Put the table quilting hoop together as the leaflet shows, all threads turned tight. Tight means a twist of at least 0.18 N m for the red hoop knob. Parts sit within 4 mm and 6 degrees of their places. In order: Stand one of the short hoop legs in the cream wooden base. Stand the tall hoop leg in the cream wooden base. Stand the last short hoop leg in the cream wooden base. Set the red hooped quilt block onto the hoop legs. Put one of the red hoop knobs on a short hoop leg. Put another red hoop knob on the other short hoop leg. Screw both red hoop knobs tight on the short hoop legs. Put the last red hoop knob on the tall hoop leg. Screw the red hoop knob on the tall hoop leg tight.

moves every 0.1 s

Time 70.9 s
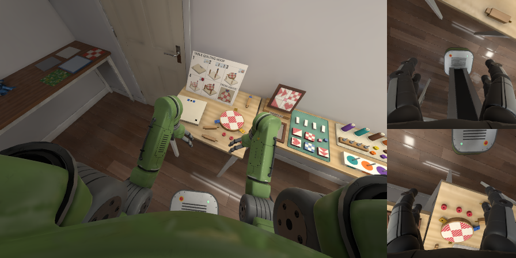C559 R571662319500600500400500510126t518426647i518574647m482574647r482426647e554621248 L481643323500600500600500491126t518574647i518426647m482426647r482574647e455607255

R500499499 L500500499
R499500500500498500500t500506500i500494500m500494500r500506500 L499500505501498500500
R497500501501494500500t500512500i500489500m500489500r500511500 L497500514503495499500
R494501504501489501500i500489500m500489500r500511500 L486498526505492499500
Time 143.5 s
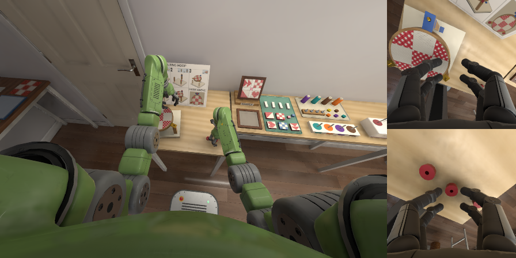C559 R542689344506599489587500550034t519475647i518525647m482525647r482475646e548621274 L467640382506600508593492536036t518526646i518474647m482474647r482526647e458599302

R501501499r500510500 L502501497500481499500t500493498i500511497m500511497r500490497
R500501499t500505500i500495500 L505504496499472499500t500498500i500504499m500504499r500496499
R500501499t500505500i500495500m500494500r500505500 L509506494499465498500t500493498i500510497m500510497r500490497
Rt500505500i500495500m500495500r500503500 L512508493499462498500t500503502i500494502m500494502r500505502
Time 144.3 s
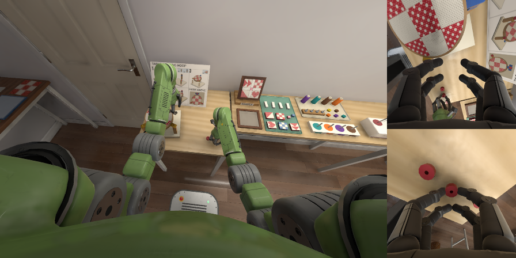C559 R542689344506599489587500550019t519483646i518518646m482506642r482496642e548621274 L475646377502599510526490596033t518525646i518475647m482475647r482524647e462609298

R501474499501501500500t500530484i500459475m500471482r500528481 L520513489500460498500
R507465502503504500500t500527486i500462478m500475485r500525484 L521513488500461498500
R515459504505509500500t500525488i500464481m500478487r500523487 L522513487500461497500
R526453507507513500500t500523489i500466482m500479488r500521488 L523513487501461497500
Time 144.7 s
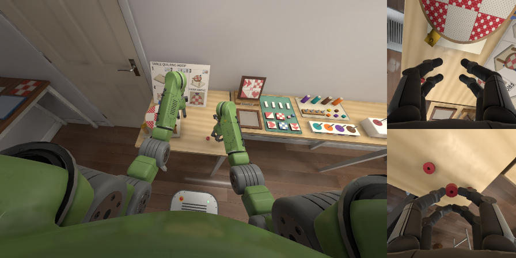C559 R545675345505600493590498544018t519484646i518518646m482506642r482496642e550618272 L483652373499599510470490595034t518525646i518475647m482475647r482525647e466615295

R534450510509515501500t500522490i500467484m500480490r500520489 L524514487501461498500
R538449513510515501500i500469484m500482490r500519489 L525514487501461497500
R540451514510515500500t500521491i500470486m500483491r500518490e511482505 L526514487501461497500
R541452514509516500500t500520491i500471486r500517491e512479506 L526514487501460497500
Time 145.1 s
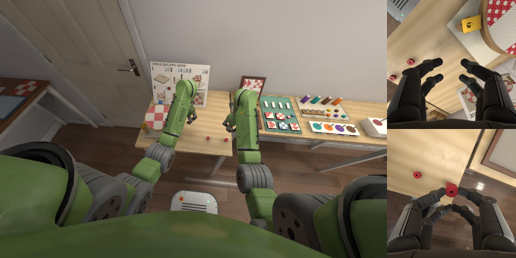C559 R559655351504600507597495523019t519483646i518518646m482506643r482496642e554612272 L493658368496599511424490564034t518525646i518475647m482475647r482525647e469620293

R542453514509516500500t500519492i500471487m500484492r500516492e513478508 L527515486501460497500e507506500
R542453514510516500500i500472487m500485492r500515492e513479509 L527516485502461497500e511507494
R542453514511516500500t500518492i500473488 L528515486502461497500
R542454514511517501500i500474489m500487493r500514493 L528516486502461497500
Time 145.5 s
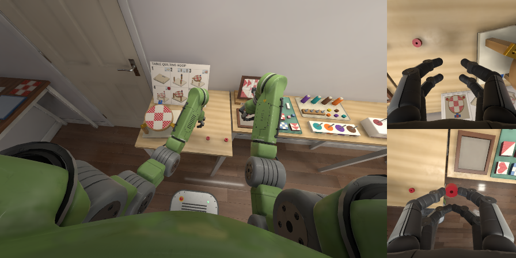C559 R577635358505598520600495499019t519483646i518518646m482506643r482495643e559603275 L505665363494599510401493512034t518525646i518475647m482475647r482525647e474623290

R542455514511517501500t500518493i500475489 L528516486502461497500
R537461512510517500500t500517493r500513493 L527518486502461497500
R531467510510516500500m500488494 L526518487502461496500
R520477506509513500500i500476489 L522517489502465497500
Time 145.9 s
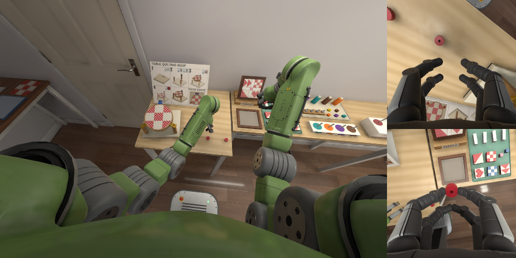C559 R593619364510594532597498474019t519483646i518518646m482506643r482495643e565598280 L516672357492599509410497457034t518525646i518475647m482475647r482525647e479625289

R510487503507509500500t500516493i500476490m500489494r500512494 L517515491502470497500
R503494500i500477490 L510513493502479498500
R499497499501502499500 L505510495501487498500
L502507497500494499500
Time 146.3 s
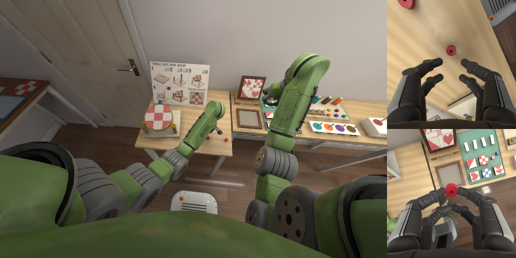C559 R596615365513592537594500466019t519483646i518518646m482506643r482495643e566599281 L522678355491599508428500431034t518525646i518475647m482475647r482525647e481626288

L501504499
hold
L499500499
hold
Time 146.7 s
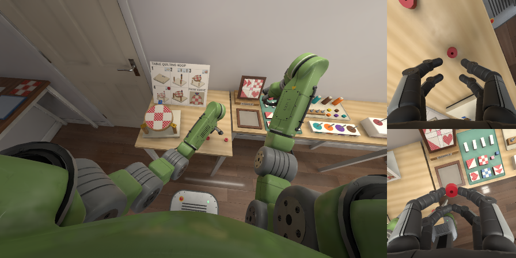C559 R596615365514592537594500466019t519483646i518518646m482506643r482495643e566599281 L523679355491599508429500430034t518525646i518475647m482475647r482525647e481626288

hold
hold
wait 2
R498499499 L498499499
R497499499
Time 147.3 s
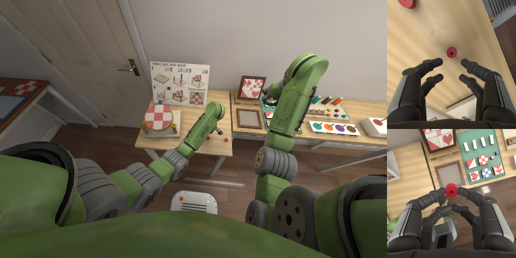C559 R596615365514592537594500466019t519483646i518518646m482506643r482495643e566599281 L522679354492599508429500430034t518525646i518475647m482475647r482525647e481626288

hold
hold
R499499498
L499500499
L499503498501499500500
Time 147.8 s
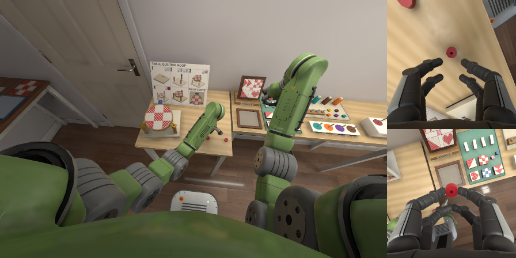C559 R596615365514592537594500466019t519483646i518518646m482506643r482495643e566599281 L522680354492599508429500429034t518525646i518475647m482475647r482525647e481627288

L500506498501498500500
L500511497500497500500
L500514497
L500515498
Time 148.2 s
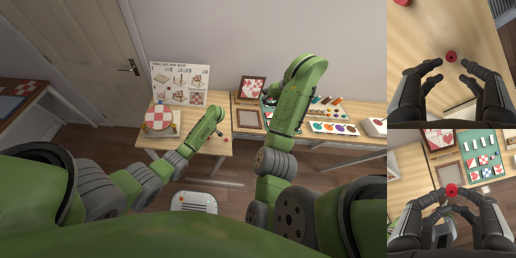C559 R596615365514592537594500466019t519483646i518518646m482506643r482495643e566599281 L523685354491599508431500427034t518525646i518475647m482475647r482525647e481627287

L500513499
L500510499
L499506499
hold
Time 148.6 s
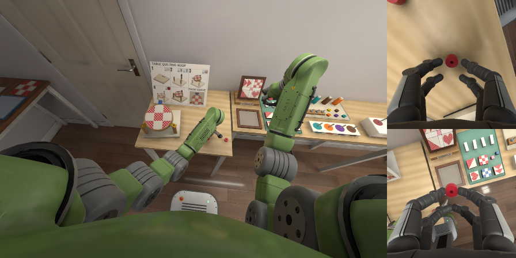C559 R596615365514592537594500466019t519483646i518518646m482506643r482495643e566599280 L523689354491599508431500427034t518525646i518475647m482475647r482525647e481628287

L498500499
hold
hold
R489500510501497499500 L499500499t500498500i500503500m500503500r500497500
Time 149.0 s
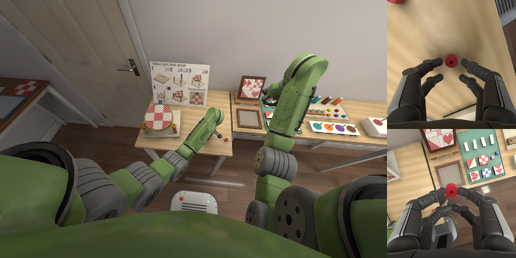C559 R596615365514592537594500466019t519483646i518518646m482506643r482495643e566599281 L523689354491599508431500427034t518525646i518475647m482475647r482525647e481628287

R477501521502495499500 Lt500492500i500505500m500505500r500495500
R458502526502492498500 L499501499t500490500i500505500m500505500r500495500
R443502524502490497500 L499501500t500495500i500505500m500505500r500495500
R433502519500489496500 Li500505500m500505500r500495500
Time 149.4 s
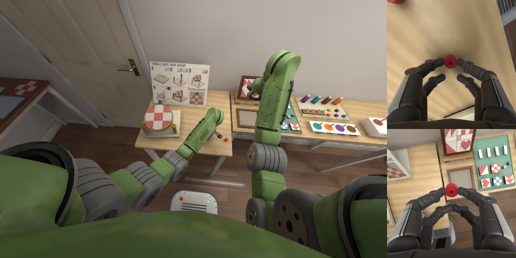C559 R577617376512591540597497478019t519483646i518518646m482506643r482495643e560600285 L523689354491599508431500427022t518518647i518479647m482481647r482519647e481628287

R431503514499489497500 Lt500499500i500502500m500501500r500499500
R431505509498488497500 L499498498t500483493i500522491m500520491r500480491
R431507506496487497500 L499493499t500470484i500539477m500537477r500463477
R431508503494486497500 L499484499t500465479i500546469m500542471r500458471
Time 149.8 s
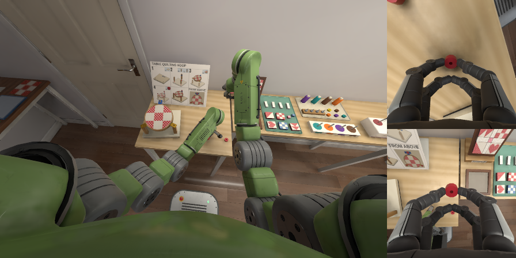C559 R549619380510592537599491495019t519483646i518518646m482506643r482495643e550599288 L523688354491599508431500427018t518515646i518481646m482495641r482505641e481628287

R431509500494485497500 L497477498t500470483i500543473m500527482r500473482
R431512495493483496500 L486480490t500471485i500542475m500525485r500475485
R433513492491483496500 L471486482t500473486i500540477m500524486r500476486
R433514488490482497500 L455495473500499500500i500539478m500523487r500477487
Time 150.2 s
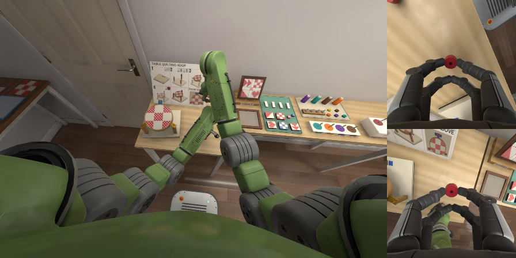C559 R521625377508596528597486520019t519483646i518518646m482506643r482495643e538595291 L515680349492599509431501427018t518515646i518481646m482495641r482505641e477630283

R434516485489480497500 L444500468t500474487i500538479m500522487r500478487
R436519481488478497500 L438504466502495500500t500476488i500536480m500520488r500480488
R439521478487477497500 L437504468504490499500t500477489i500535482m500519489r500481489
R443525474485476497500 L436504471505485499500t500478489i500533483m500517490r500483490
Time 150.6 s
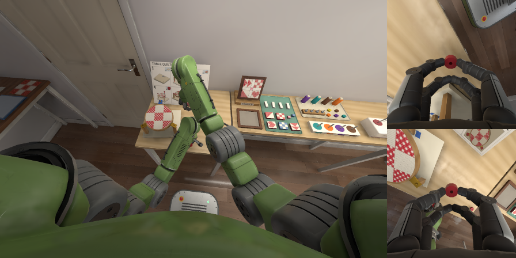C559 R495634369507599512585487552019t519483646i518518646m482506643r482495643e527590295 L491682336493599512439505421018t518515646i518481646m482495641r482505642e462637265

R447527471484475497500 L436502473505482499500t500478490i500533484m500517491r500483491
R457528471485475498500 L435500476505479498500t500479490i500532484m500516491r500484491
R468526474487478499500 L434497479504476497500t500479491m500516492
R480523482492486500500 L434493484504473497500i500531485m500515492r500485492
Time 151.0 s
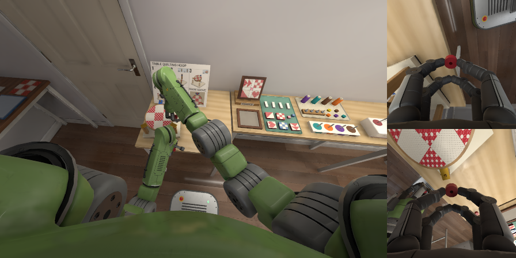C559 R478645358510599494563498578019t519483646i518518646m482506643r482495643e516586297 L464681327493598516466513407018t518516646i518481646m482495642r482505642e453639245

R488518491496494501500 L434489489503471497500t500480491
R495512496 L435483497501469496500i500529487m500514493r500486493
R499506499 L437478505499467496500t500481492i500527488m500512494r500488494
L441471517497464497500t500482492i500526488m500511494r500489494
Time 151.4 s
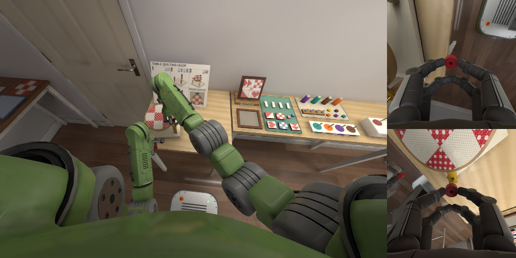C559 R475650357510599492560500580019t519483646i518518646m482506643r482495643e514588298 L437674327493599514510515402019t518516646i518481647m482494642r482505642e456638245

R501501500 L447466525495463498500t500483493i500525489m500510495r500490495
L459465530493468499500
L472468531493473499500t500484494i500524490m500509496r500491496
L482471530494478500500i500523490
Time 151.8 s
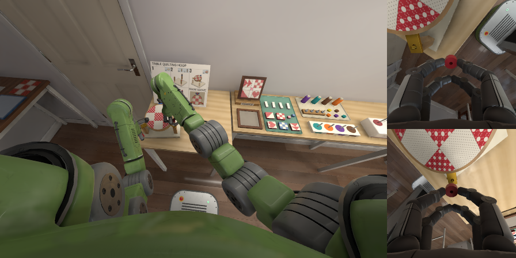C559 R475650356510599493561500580019t519483646i518518646m482506643r482495643e514588297 L422661339493600501552505415019t518516647i518481647m482494642r482505642e450631268

L488472528494481501500i500523491m500508496r500492496
L493475526495485502500t500485494i500521492m500507497r500493497
L496478526496489502500t500486494i500519492m500506497r500494497
L498485522498494501500t500487495i500518493m500504498r500496498
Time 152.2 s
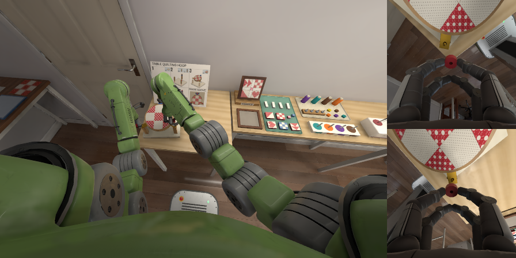C559 R475650356510599493561500580019t519483646i518518646m482506643r482495643e514588298 L418651351491599492568500426019t518516647i518481647m482494642r482506642e445615284

R501499499 L500491518t500488495i500517493m500503498r500497498e496486519
Re500499501 L501497510i500517494m500503499r500497499e498492509
L501499503e499497505
Re499502501 L501500499t500487495i500519493m500505498r500495498e500499501
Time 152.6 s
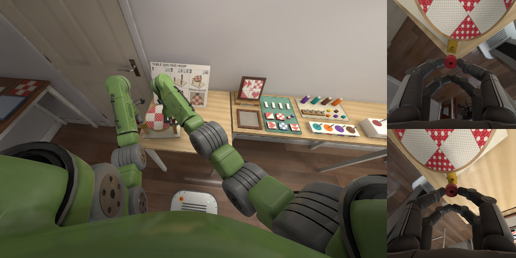C559 R476651356510599493561500580019t519483646i518518646m482506643r482495643e514589297 L418651354491599492568500427019t518516647i518480647m482493643r482506643e444612288

hold
hold
L501500499t500488495i500518493m500504498r500496498
hold
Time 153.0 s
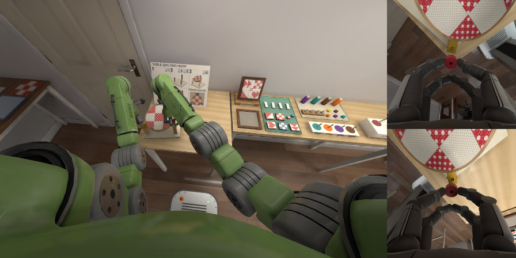C559 R475651356510599493561500580019t519483646i518518646m482506643r482495643e514590298 L418652355491599492568500427019t518516647i518481647m482494643r482506643e444612288

Li500517494r500497499
hold
hold
R502499498 L502498498
R504499498 L503498498
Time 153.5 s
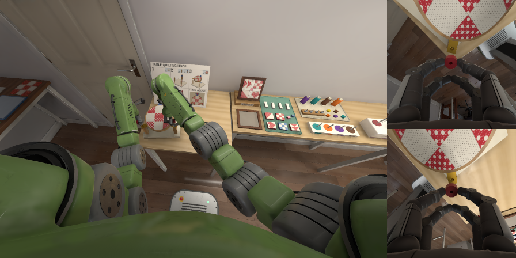C559 R476651356510599493561500580019t519483646i518518646m482506643r482495643e514590297 L418652355491599492568500427019t518516647i518480647m482494642r482506643e444612288

L503499498
R502499498
hold
hold
R501502500500494500500 L504502499500490500500
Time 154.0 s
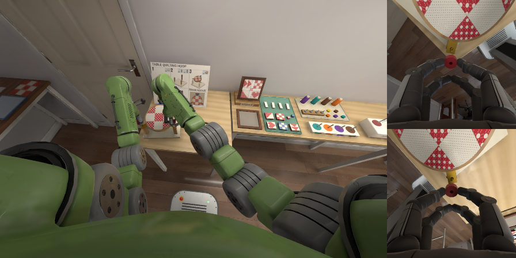C559 R476651356510599493561500580019t519483646i518518646m482506643r482495643e515590297 L419652354491599492568500427019t518516647i518480647m482494642r482506643e445612288

R501506502500489500500 L507505500499480500500
R501510502500488500500 L507509500499478501500
R501512502500489500500 L506511500499481501500
R501512500500493500500 L504511500500488500500
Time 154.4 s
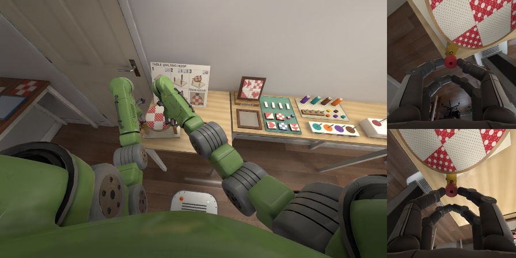C559 R476655357511599494547500588019t519483646i518518646m482506643r482495643e514591298 L421655355493599489585500448019t518516647i518480647m482494642r482506643e445614290

R500509499501497500500 L503509499500494500500
R501507498501499500500 L501506499
R501505498 L501505498
R501504499 L501504498501500500500
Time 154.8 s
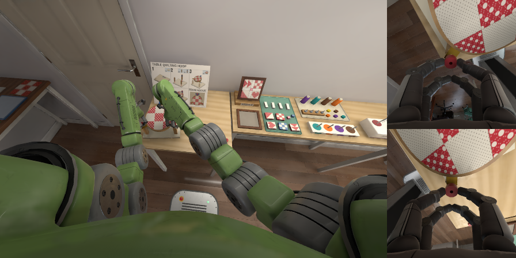C559 R476659357511599495545500589019t519483646i518518646m482506643r482495643e514592298 L421659355494599488588500453019t518516647i518480647m482494642r482506643e445617290

R501504499 L501504498
R501503499 L501503499
R501502499 L501502499
L501501499
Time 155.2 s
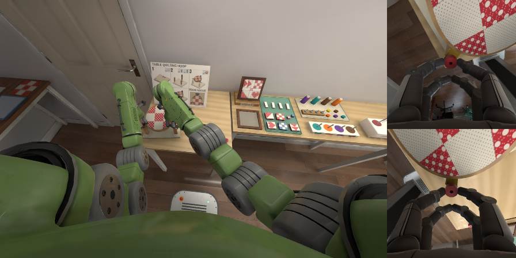C559 R476661358511599495545500589019t519483646i518518646m482506643r482495643e514593298 L422661355494599489588500453019t518516647i518480647m482494642r482506643e445618289

R502500498
Li500518493r500496497
hold
hold
Lt500487495i500520493m500506498r500494498
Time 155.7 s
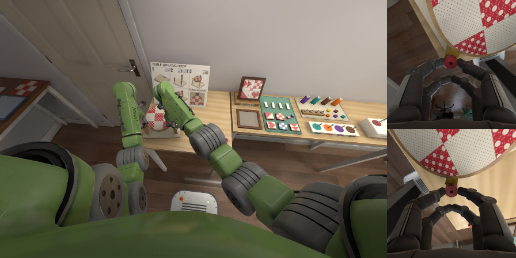C559 R476661358511599495545500589019t519483646i518518646m482506643r482495643e514593298 L421661355494599489588500453019t518516647i518480647m482494642r482506642e445618290

R501500498500502500500 L501500499499502500500t500485493i500522491m500508496r500491496
R500500497500511500500 L500500499500511500500t500484493i500523491m500509496
R499501496500523501500 L498501500500523500500t500485494i500522491m500508496r500492496
R498501494501539502500 L497501501501539499500
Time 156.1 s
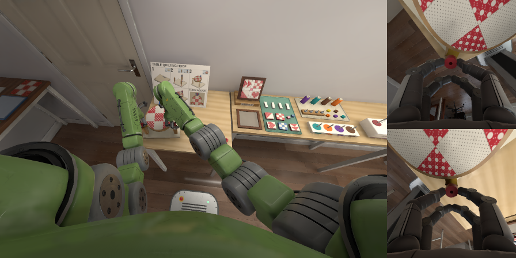C559 R475661357509599493563500577019t518483646i518518646m482506643r482495643e514594298 L421661356492599491576500435019t518516646i518480647m482494642r482506642e445619289

R496501493503552502500 L496501503502551498500m500507497r500493497
R494501494504559502500i500476489m500488494 L496501504502557496500
R493501495505560502500 L496501505502558496500
R492501497504560501500 L498501506501558500500t500486494i500521492m500506497
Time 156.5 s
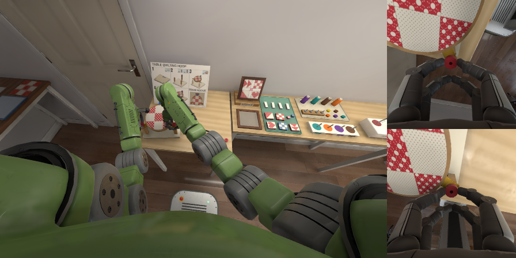C559 R472661355500600495600500505019t518483646i518518646m482506643r482495643e516601295 L419661358493600500506500400019t518516646i518480647m482494642r482506642e444619287

R492501499502560500500 L501500507501558505500i500520492r500494497
R492500502498560501500t500517493i500475489m500487494r500513493 L504499506503558509500
R494499505495560504500 L506499505505558510500
R496499506495559506500 L506499503507558508500
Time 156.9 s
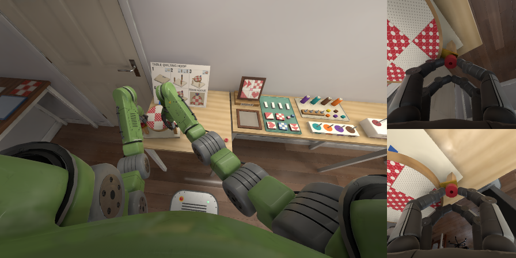C559 R468661357493600494569500428019t518483646i518518646m482506643r482495643e516604296 L420661362487598513430500429019t519516646i518480647m482494642r482506642e447620282

R498499507495559507500 L507499502507558506500
R499499507497560508500 L507499501505558503500i500522492m500507497r500493497
R501499507499560508500 L506500501503558501500
R503499507500560507500 L506500500501558500500
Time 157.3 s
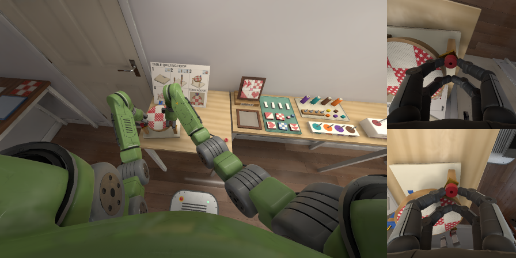C559 R467661361480598502491501400019t518483646i518518646m482506643r482495643e520610295 L422660363501597525400500504019t519516646i518480647m482494642r482506642e446621277

R504500506501560507500i500476490m500488494r500512494 L507500499501557500500
R505500505502559505500 L507500498501557500500
R506500504502559502500 L506500497501558501500
R507500503501559501500 L506501495499558502500
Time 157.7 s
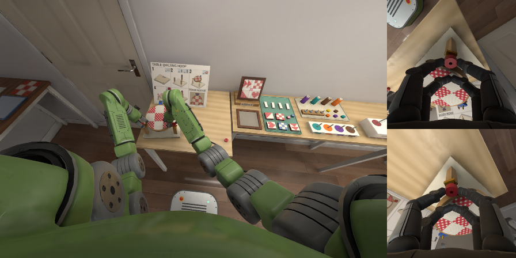C559 R469660364485597520419500441019t518483646i518518646m482506643r482495643e522617289 L425660362519597516435500576019t519516646i518480647m482494642r482506642e443617281

R508500502500560500500 L506501494498558504500
R508500501500560500500 L505501494499557505500
R508500499500560500500 L504501493500557506500
R508500498499560500500e491495504 L503501492501558508500i500521492m500506497r500494497e505464506
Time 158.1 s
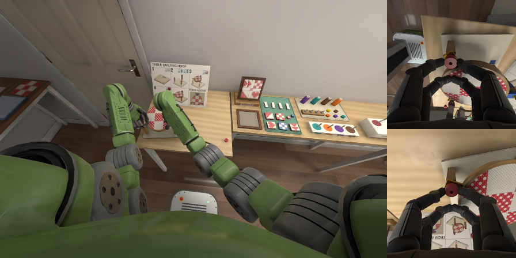C559 R473660364505597524403500523019t518483646i518518646m482506643r482495643e517615289 L427661359518598499511499599019t519516646i518480647m482494642r482506642e442609287

R508501497497559502500t500516493i500477490m500489494r500511494 L502501491502558509500e508469501
R508501496494560505500 L500501491503558507500
R508501494493560507500e496487512 L498501492504558506500e506505493
R507502493494559509500i500476490m500488494r500512494e504489514 L496501493505558504500e505512490
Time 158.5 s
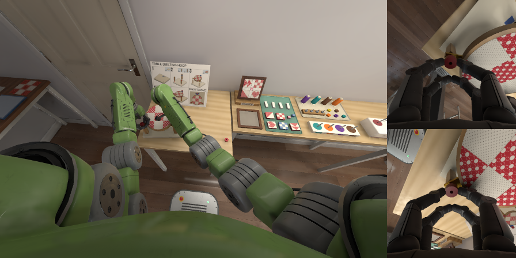C559 R476659362512599507453499588019t518483646i518518646m482506643r482495643e514609295 L426660356504600495581500558019t519516646i518480647m482494642r482506642e445600286

R505502492496555510500t500517493i500475489m500487493r500513493e508496507 L495501493505558503500e503512489
R504501494498536507500 L493501495504558502500e501506492
L493501496504554501500e500503494
L495500498502535500500
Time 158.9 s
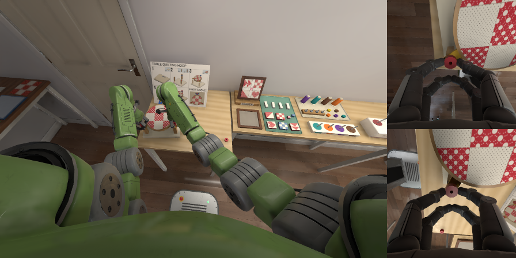C559 R477660360506600500494500600019t518483646i518518646m482506643r482495643e516609297 L423661355500600499599500485019t519516646i518480647m482494642r482506642e446603282

hold
hold
hold
R501499499500499497500t500513495i500480492m500490495r500510495 L502499499498499500500t500490496i500516494m500505498r500495498
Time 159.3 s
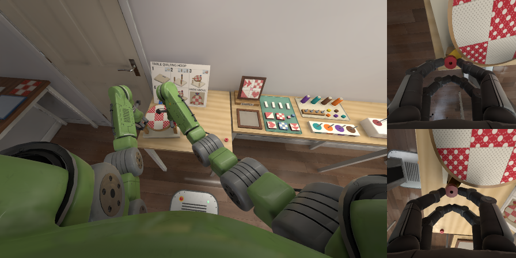C559 R477660360506600500494500600019t518483646i518518646m482506643r482495643e516609297 L423661355500600499598500479019t519516646i518480647m482494642r482506642e446603281

R500499499500499495500t500505499i500493498m500497499r500504499 L502499499496499501500t500496498i500506498m500502499r500498499
R500499499501498497500t500499500i500501500m500501500r500499500 L501499499498499501500t500501500i500499500m500499500r500501500
R501498499501497501500t500499500i500501500m500501500r500499500 L501498499502497500500t500501500i500499500m500499500r500501500
R502498500500490503500t500498500i500502500m500501500r500498500 L503498498503490499500t500502500i500498500m500498500r500502500
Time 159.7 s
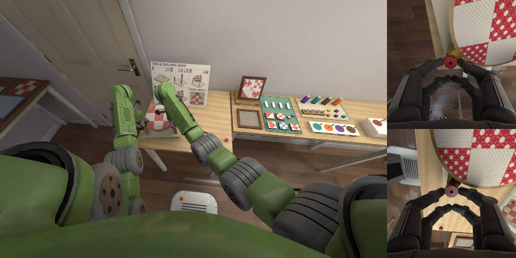C559 R477660360509600501491500600023t518481647i518520647m482508643r482494643e515608296 L423660354500600498599500483023t519517646i518478647m482493643r482508643e446603282

R501496501499481504500t500498500i500502500m500502500r500498500 L504496498502481500500t500502500i500498500m500498500r500502500
R500495503499464503500t500495500i500505500m500508501r500492501 L506494499501465500500t500506500i500495500m500492501r500508501
R498493506499449502500m500511502r500487502 L508493500501450500500t500505500m500489503r500511503
R496491507499441502500t500498500m500511503r500487503 L508491502500442500500i500498500m500488503r500512503
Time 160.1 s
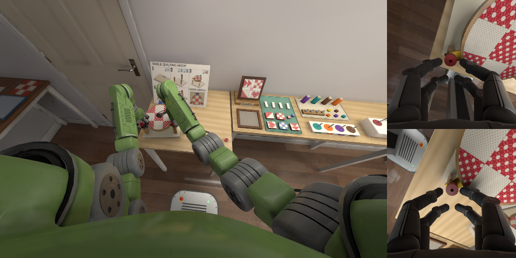C559 R476658362504600502439501579032t518476647i518524647m482516645r482485645e516608297 L425658355500600500592500538033t519523646i518474647m482485644r482516644e446605281

R494490506498440502500i500500499m500508502r500490502 L508491504500440500500i500501500m500491503
R493494504498440502500i500499500m500505501 L507493506500439500500i500503499r500506501
R492497502498440501500r500497501 L505497507500439500500i500503500m500497501r500503501
R492499500498440500500m500502501 L503499507500440500500m500498500r500502501
